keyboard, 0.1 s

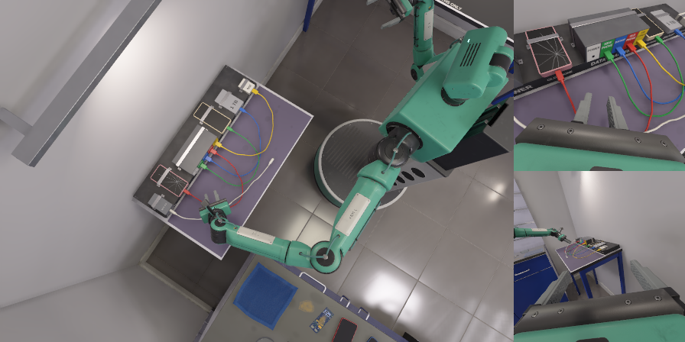R 472 1183 833, -90 7 -43, -43 2 90, 110. L -193 1314 118, -27 70 66, 93 2 36, 28. Base. Camera 2238, -1 99 16, 100 1 0

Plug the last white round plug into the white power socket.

L> d16 f1 w9 e4
